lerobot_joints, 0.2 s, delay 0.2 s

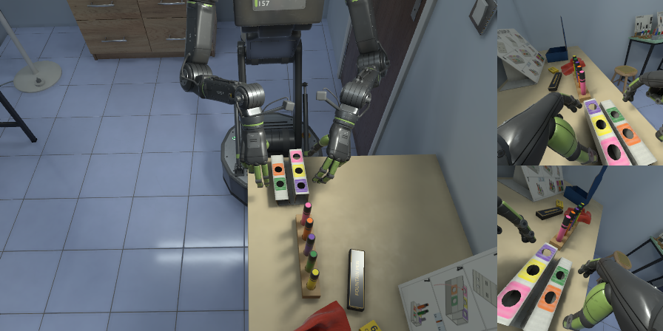R joints 34 12 -36 96 10 -84 44, 545 -69 68, 0 14 -99, 100 -8 -1, 84, tips 15 -3 124, 24 96 125, 6 96 125, -10 41 66, -21 39 59. L joints 24 18 -25 101 28 -64 43, 547 78 80, 8 -52 -85, -100 -7 -5, 83, tips 15 2 125, 24 -97 126, 6 -96 126, -10 -40 66, -21 -39 59. Torso joints 423. Base. Camera 1172 -109 967, -58 0 -81, 3 100 -3
{"right_j1.pos": 33.6, "right_j2.pos": 11.8, "right_j3.pos": -35.7, "right_j4.pos": 96.2, "right_j5.pos": 10.5, "right_j6.pos": -84.5, "right_j7.pos": 44.5, "right_grip.pos": 87, "right_thumb_x.pos": 14.7, "right_thumb_y.pos": -2.6, "right_thumb_z.pos": 124.2, "right_index_x.pos": 24.0, "right_index_y.pos": 96.0, "right_index_z.pos": 125.2, "right_middle_x.pos": 6.5, "right_middle_y.pos": 96.1, "right_middle_z.pos": 125.3, "right_ring_x.pos": -9.7, "right_ring_y.pos": 40.7, "right_ring_z.pos": 66.0, "right_little_x.pos": -21.1, "right_little_y.pos": 38.8, "right_little_z.pos": 59.4, "left_j1.pos": 24.3, "left_j2.pos": 18.4, "left_j3.pos": -25.1, "left_j4.pos": 100.6, "left_j5.pos": 27.9, "left_j6.pos": -64.3, "left_j7.pos": 43.5, "left_grip.pos": 87, "left_thumb_x.pos": 15.1, "left_thumb_y.pos": 2.2, "left_thumb_z.pos": 124.7, "left_index_x.pos": 23.9, "left_index_y.pos": -96.6, "left_index_z.pos": 125.8, "left_middle_x.pos": 6.3, "left_middle_y.pos": -96.0, "left_middle_z.pos": 125.7, "left_ring_x.pos": -9.8, "left_ring_y.pos": -40.1, "left_ring_z.pos": 66.0, "left_little_x.pos": -21.0, "left_little_y.pos": -39.2, "left_little_z.pos": 59.3, "t1.pos": 423.0, "forward.pos": 0.0, "left.pos": 0.0, "turn_left.pos": 0.0}

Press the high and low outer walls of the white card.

{"right_j1.pos": 33.2, "right_j2.pos": 12.1, "right_j3.pos": -36.7, "right_j4.pos": 94.9, "right_j5.pos": 10.5, "right_j6.pos": -81.6, "right_j7.pos": 44.8, "right_grip.pos": 87, "right_thumb_x.pos": 14.7, "right_thumb_y.pos": -2.6, "right_thumb_z.pos": 124.2, "right_index_x.pos": 24.0, "right_index_y.pos": 96.2, "right_index_z.pos": 125.2, "right_middle_x.pos": 6.4, "right_middle_y.pos": 96.2, "right_middle_z.pos": 125.3, "right_ring_x.pos": -9.7, "right_ring_y.pos": 40.7, "right_ring_z.pos": 66.1, "right_little_x.pos": -21.5, "right_little_y.pos": 39.3, "right_little_z.pos": 58.7, "left_j1.pos": 22.5, "left_j2.pos": 17.5, "left_j3.pos": -25.7, "left_j4.pos": 98.4, "left_j5.pos": 26.0, "left_j6.pos": -60.5, "left_j7.pos": 43.1, "left_grip.pos": 87, "left_thumb_x.pos": 15.2, "left_thumb_y.pos": 2.5, "left_thumb_z.pos": 124.7, "left_index_x.pos": 23.9, "left_index_y.pos": -96.8, "left_index_z.pos": 125.8, "left_middle_x.pos": 6.3, "left_middle_y.pos": -96.2, "left_middle_z.pos": 125.7, "left_ring_x.pos": -9.9, "left_ring_y.pos": -40.2, "left_ring_z.pos": 66.7, "left_little_x.pos": -21.5, "left_little_y.pos": -39.7, "left_little_z.pos": 59.6, "t1.pos": 423.2, "forward.pos": 0.1, "left.pos": -0.1, "turn_left.pos": 0.0}
